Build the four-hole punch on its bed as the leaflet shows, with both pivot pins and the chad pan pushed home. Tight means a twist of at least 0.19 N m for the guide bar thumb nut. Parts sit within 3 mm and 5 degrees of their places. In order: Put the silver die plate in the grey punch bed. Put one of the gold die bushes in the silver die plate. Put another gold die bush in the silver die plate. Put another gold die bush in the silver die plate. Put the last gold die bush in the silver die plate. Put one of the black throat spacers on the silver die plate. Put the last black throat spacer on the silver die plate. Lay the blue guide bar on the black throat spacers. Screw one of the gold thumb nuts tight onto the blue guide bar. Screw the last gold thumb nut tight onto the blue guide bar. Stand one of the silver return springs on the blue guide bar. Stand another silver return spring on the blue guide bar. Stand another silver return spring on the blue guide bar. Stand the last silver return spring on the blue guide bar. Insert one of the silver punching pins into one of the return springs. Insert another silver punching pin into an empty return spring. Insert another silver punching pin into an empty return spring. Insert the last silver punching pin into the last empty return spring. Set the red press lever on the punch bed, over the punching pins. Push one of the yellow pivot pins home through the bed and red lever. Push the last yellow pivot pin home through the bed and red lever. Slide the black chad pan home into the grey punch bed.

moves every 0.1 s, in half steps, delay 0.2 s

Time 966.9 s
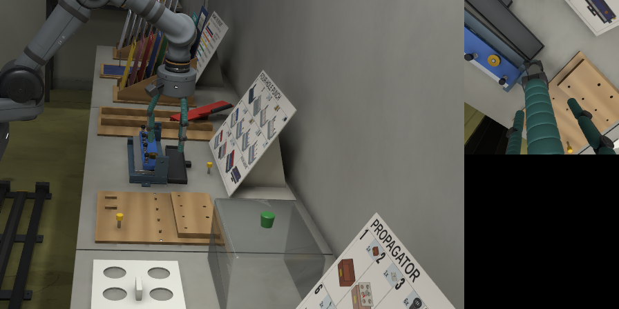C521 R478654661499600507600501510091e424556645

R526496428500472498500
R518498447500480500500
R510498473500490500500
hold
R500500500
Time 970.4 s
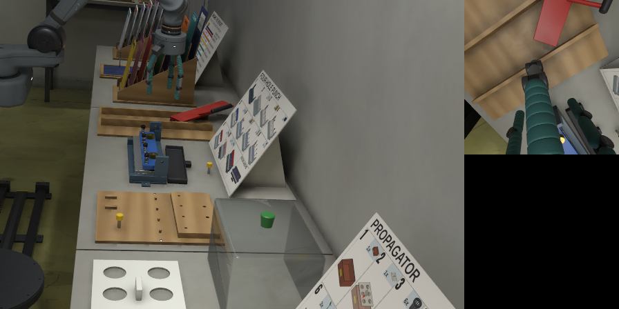C521 R460653784497600507594500535091e407557773

B500544500
B500539500
B500534500
B500528500
B500522500
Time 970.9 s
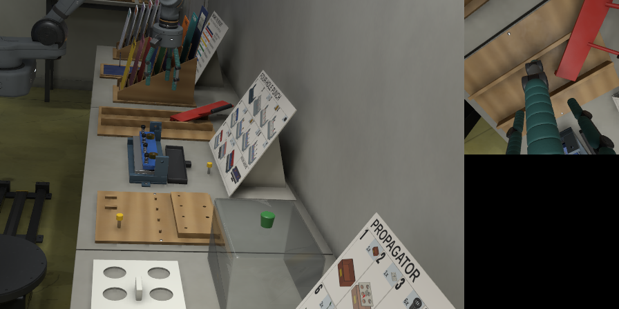C521 R456653807497600507594500535091e403557796

B500515500
B500508500
hold
hold
hold
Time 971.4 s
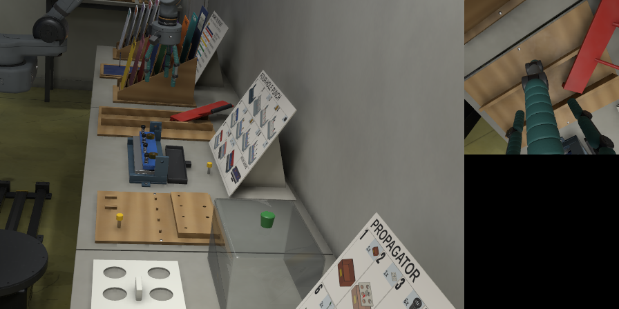C521 R455653814497600507594500535091e402557803

hold
hold
R516496501
R534496505
R554514506
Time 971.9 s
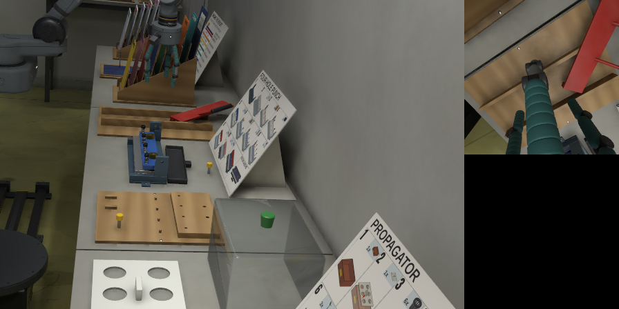C521 R457652814498600508594500535091e403558803

R569534509
R577544510
R579544510
R579542510
R575542510
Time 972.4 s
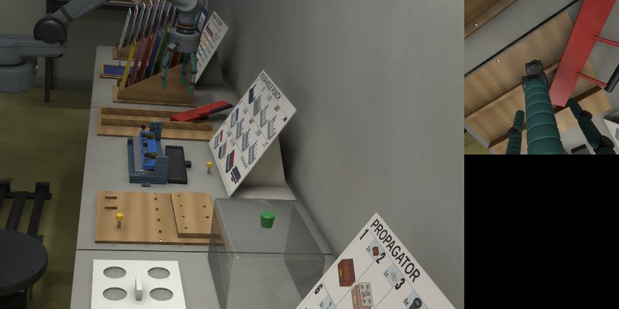C521 R474660816496600507594501535091e420573804

R556538508
R534532507502500498500
R518516505
hold
R502500500
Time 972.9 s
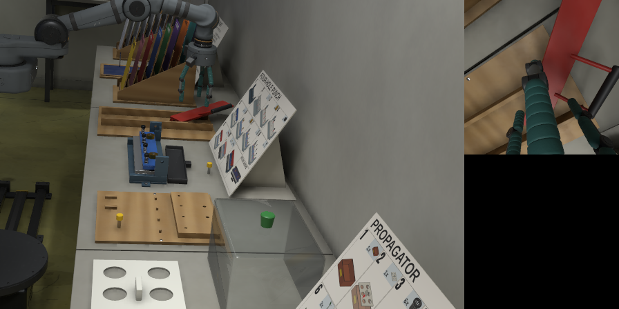C521 R487669818496600507594501535091e431591803

hold
hold
hold
hold
R502500498
hold
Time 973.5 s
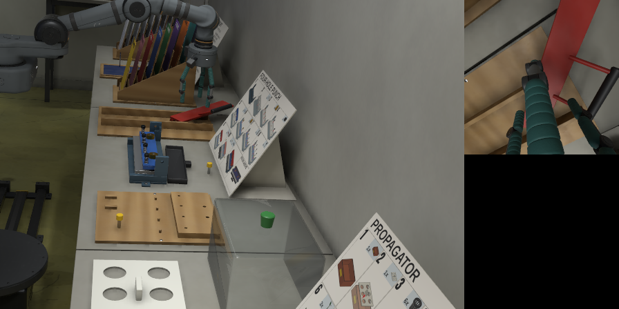C521 R487669818497600508594500535091e431590803

hold
R500500500
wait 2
R500524502
R502546504502502500500
R502548504
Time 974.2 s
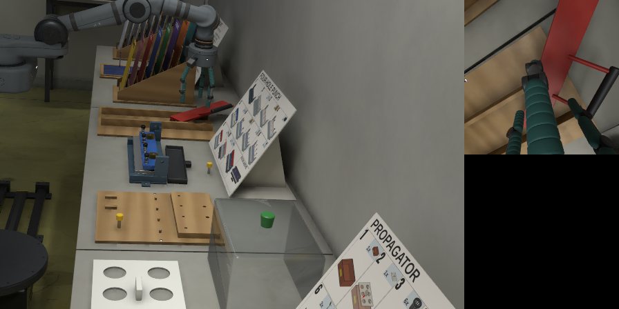C521 R487670818497600508594500535091e431591803

R502536502500500500500
R500520502
hold
hold
R500500500500500500483
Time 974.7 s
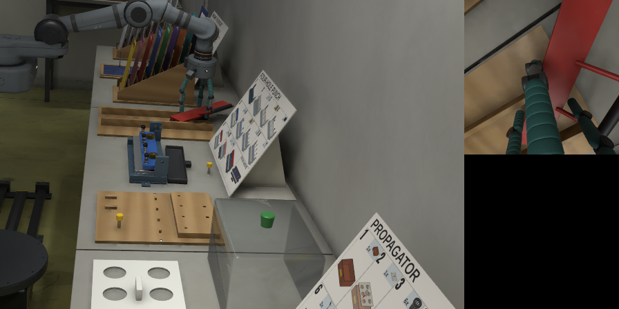C521 R487680819497600508594500535091e432595804

hold
hold
hold
hold
hold
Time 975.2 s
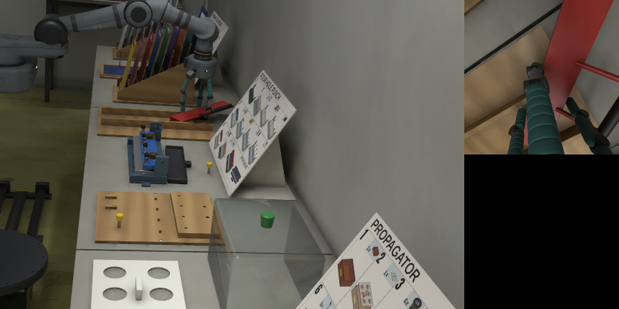C521 R487680819497600508594500535082e432595804

hold
R500500500500500500490
hold
hold
hold
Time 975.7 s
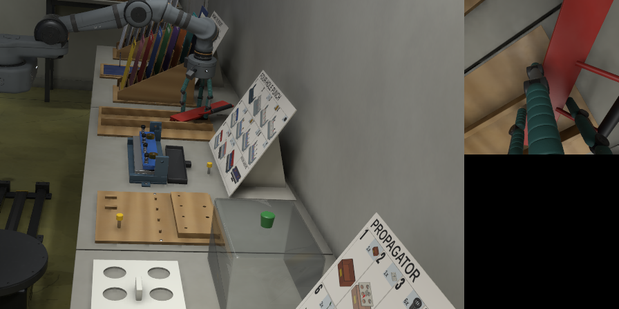C521 R487680819497600509594500535081e432595804

hold
R490474497
R480446494
R482412497
R486394495500502500500
R493392487500508500500
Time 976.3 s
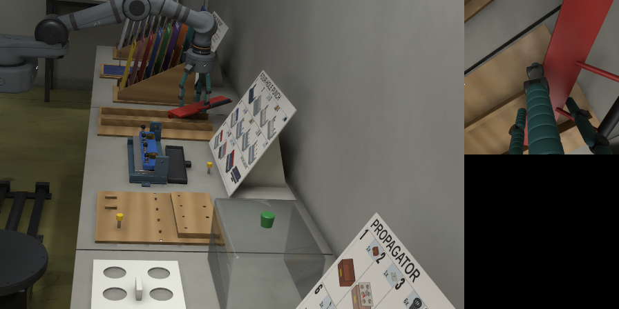C521 R485672818496600508594501535081e430589803

R496404474500516500500
R491438459500526500500
R488474445500534502500
R489496441500536502500e482474478
R489500441498536500500e481472480
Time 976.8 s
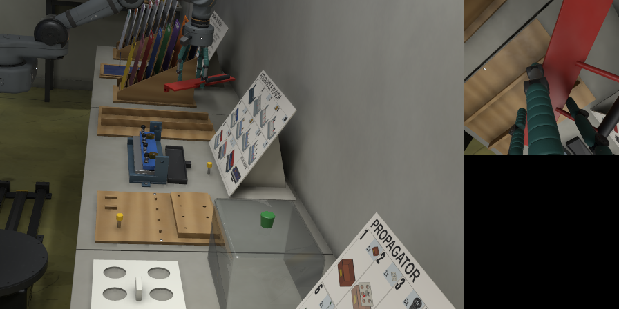C521 R482650810497600509599502516081e425578797

R486502443498536500500e480476478
R487500441498536500500e484480479
R487500439498538502500e486484477
R487502441496536502500e488486477
R487502441498536502500
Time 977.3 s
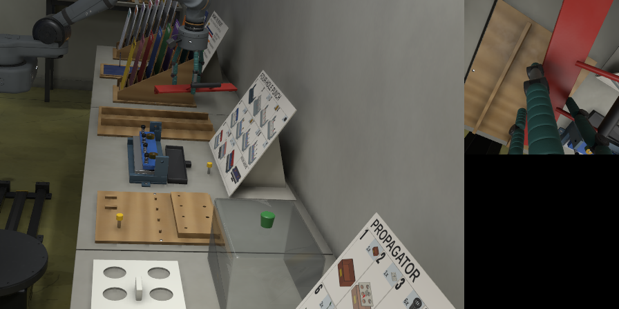C521 R479651795499600509599503484081e421573792

R487500441498536500500
R487500439498536500500
R486502443498536502500
R487502441498538502500
R487502441498536502500
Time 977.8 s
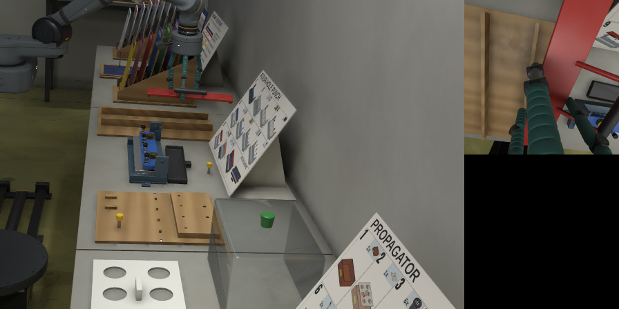C521 R475653777500600507585504447081e418570784

R487500441496536500500
R487502441496536500500
R486502443498536502500
R487502441498536502500
R487502439498536500500
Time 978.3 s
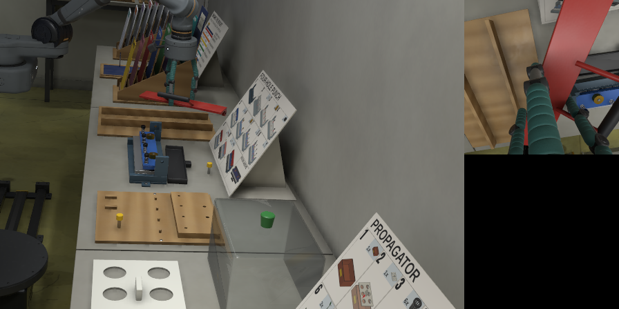C521 R472654761500600505561504421081e416569776

R486502443498536500500
R486500443496536502500
R487500441496536502500
R487502439498536500500
R485502441498536500500
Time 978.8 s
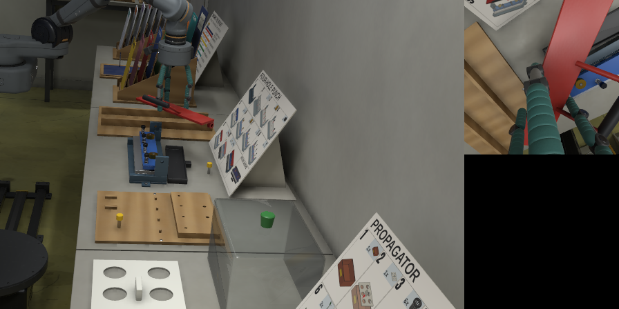C521 R468655745500600503530503405081e415571768

R487502441496536502500
R486502443496536502500
R486502443498536502500
R487500441498536500500e503522468
R487502441498536500500e503522466
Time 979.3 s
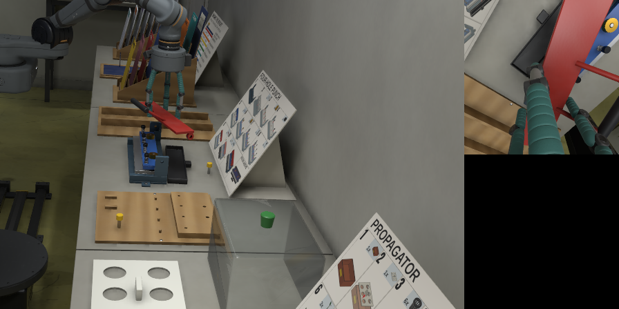C521 R464657729500600501495501400081e414573759

R488504445496536502500
R489508455496528502500
R493512467498518500500
R495508486498510500500
R498500496
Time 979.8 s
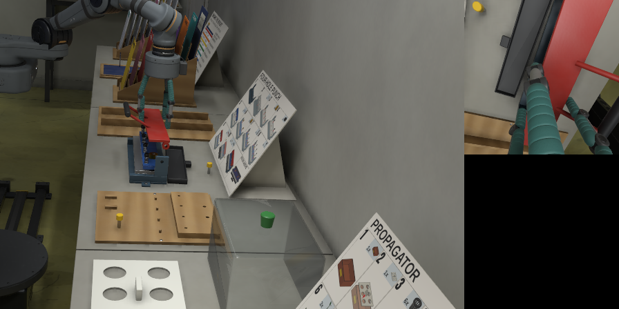C521 R462659716499600500468500405081e415578752

hold
hold
hold
hold
hold
R498498502
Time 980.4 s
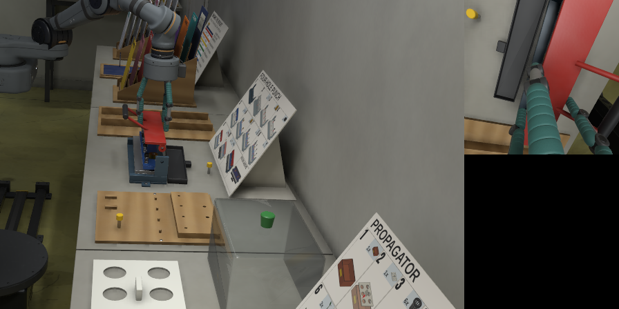C521 R461660715499600500465499406081e415579751

hold
R498496500500500502500
hold
R500498500
R500506500
R502514500500500500500
R500514500
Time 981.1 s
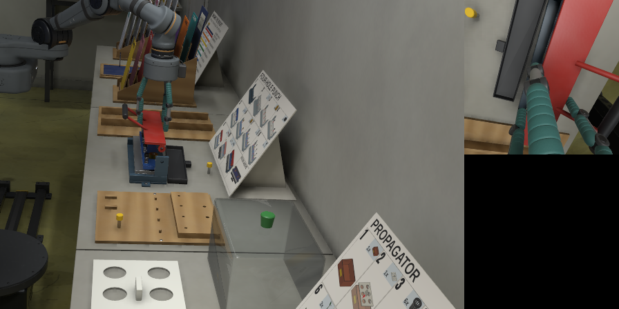C521 R461660715499600500465499406081e415579750

R500508498
hold
hold
hold
R498508500
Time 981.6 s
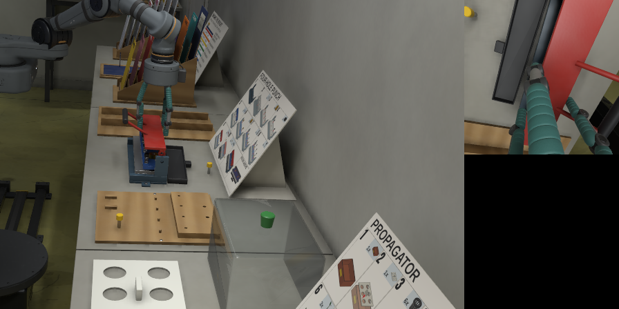C521 R461663715499600501465500406081e415580750

R498520502498500500500
R500522502
R502514502
R502508500
R502508500500500500510
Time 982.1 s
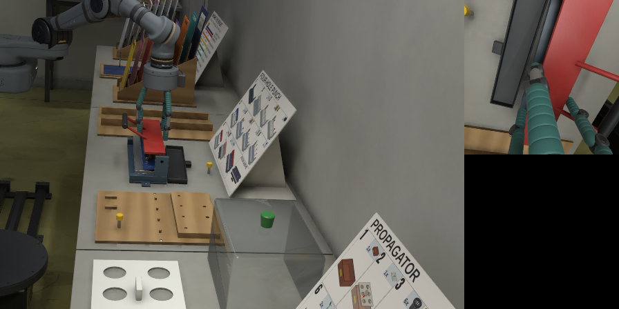C521 R462668715499600500465500406081e416582750

R502504500500500500509
hold
hold
hold
hold
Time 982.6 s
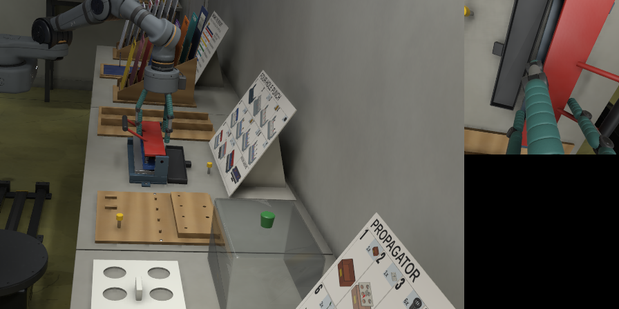C521 R462669715499600500465500406090e416583750

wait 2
R500488500
R500474500
R506460498496498496500
R516454495493496491460
R533468493487494487460
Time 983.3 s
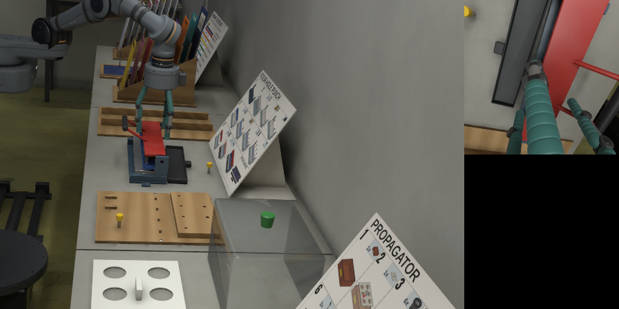C521 R463664715500600499465499406090e415580751

R547488484481492480460
R554502482478490476460
R556506482476490474460
R556506482474488474464
R556508482476488474500
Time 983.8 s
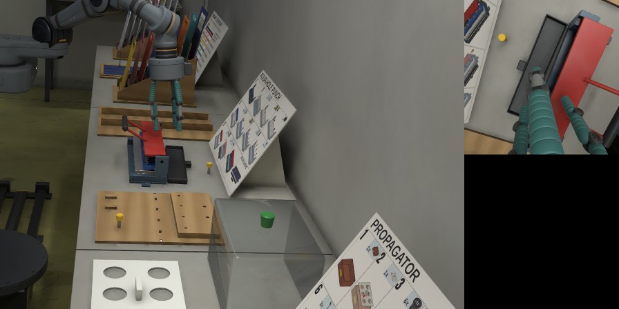C521 R475660711519597483472489405058e413578758

R556508482476490474500e492520529
R556506480476490474500e492530527
R556506482476490474500e492528523
R554510482474490474500e496534520
R549530484478490476500e497544514
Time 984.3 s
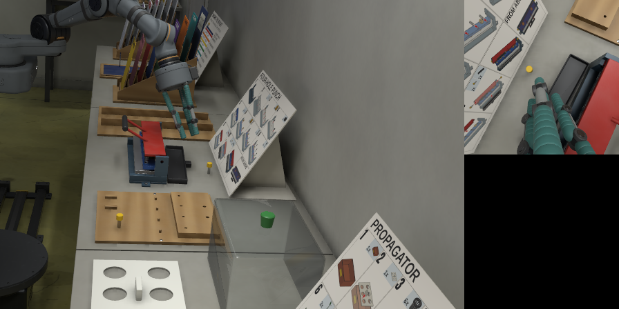C521 R490662706543584467478474406031e412584765

R543548487482492478500
R529556488487496487500
R517548491
R506530496
hold
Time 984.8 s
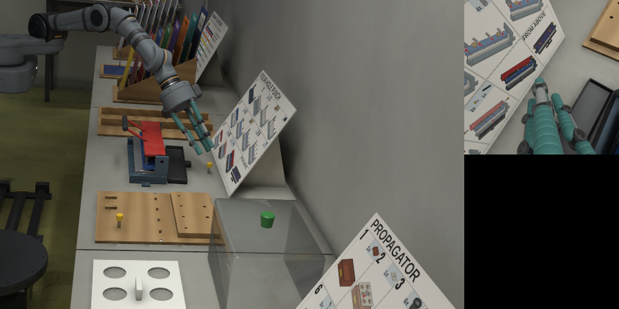C521 R499673703556572459479465409031e413595766

R500500500
hold
R502502498
R508512495
R515522489
R517524487500500498500
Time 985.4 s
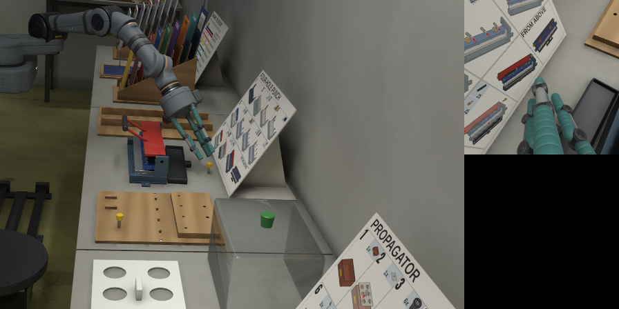C521 R501676703557571459479465409031e415598765

R515516491500498498500
R506506496
hold
hold
R500502500500500500482
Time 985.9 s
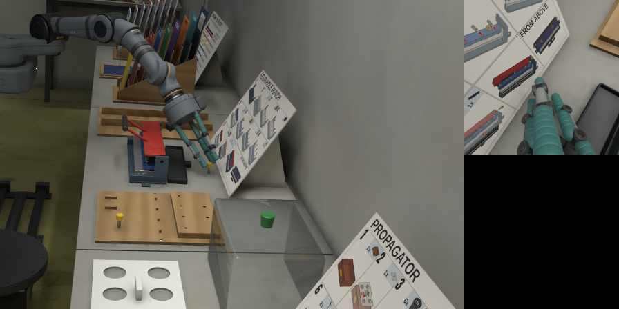C521 R503680701557571459479465409031e417602762

hold
R500500500
hold
hold
hold
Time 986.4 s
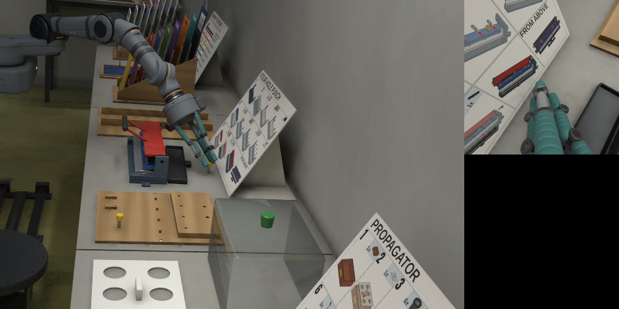C521 R503680701557571459479465409020e417602762

hold
R500500500500500500492
hold
hold
hold
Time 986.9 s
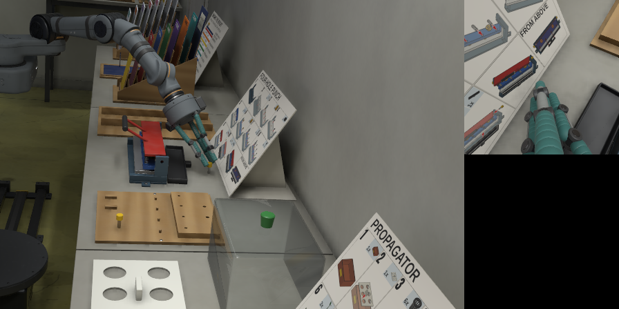C521 R503680701557571459479465409019e417602762

hold
R495486508498496506500
R491474515493488511500
R482476523489482517500
R476486526488478521500
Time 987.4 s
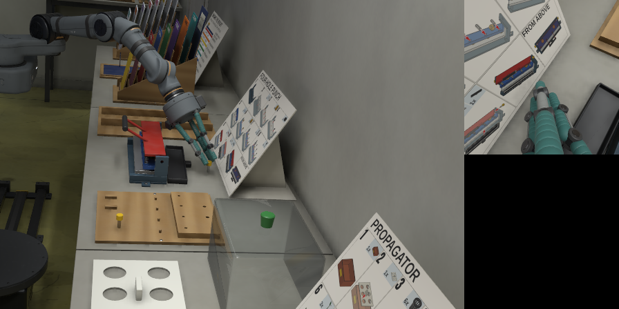C521 R502677702556572460485462409019e416599763

R476492530486476523500
R475492532486474525500
R477490532486474525500
R475490532486476525500
R475492532486476525500
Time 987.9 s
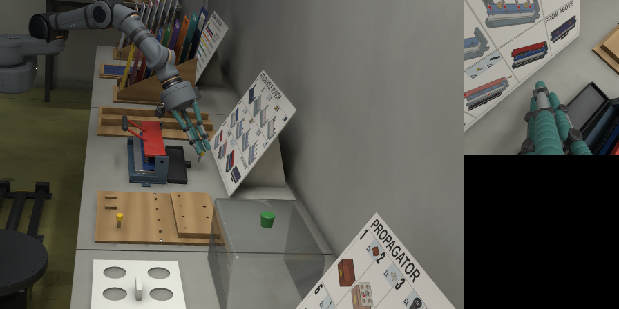C521 R496674710550578462511451414019e415592767

R475490532486476523500
R476490530484474523500
R476492530484474525500
R475492532486476525500
R477490532486476525500
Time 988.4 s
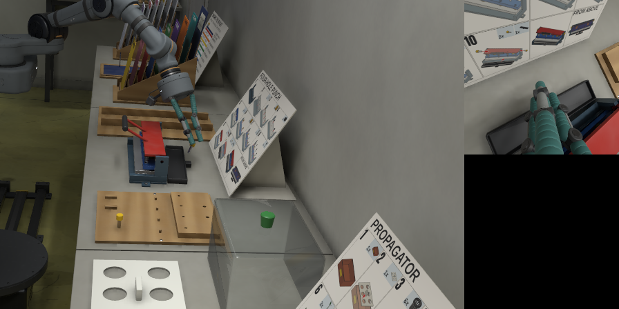C521 R489671719541583462546445430019e412584774

R476490530486476525500
R475490532486476525500
R475490532486474525500
R477490532486474525500
R478490530486476523500
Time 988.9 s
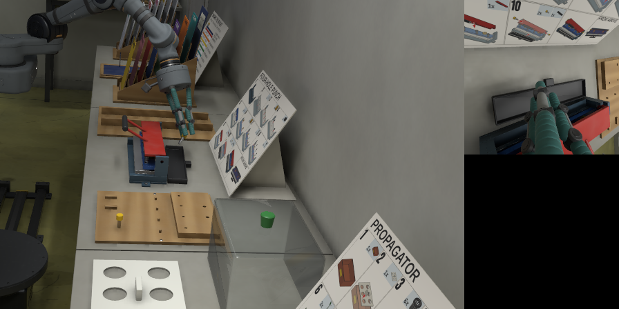C521 R482668728531586459573451452019e411578781

R476490530484476523500
R474490530484476525500
R475490532484476525500
R478492530486474525500e492496531
R478490530486474525500e492496531
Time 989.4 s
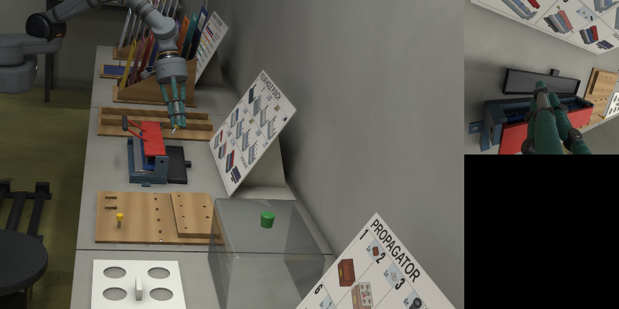C521 R476665736523585453591464479019e409574789

R476488530486476523500e492490529
R476490530484476523500e494486530
R476490530484476525500e496490530
R476490530484476525500
R475490532486476525500
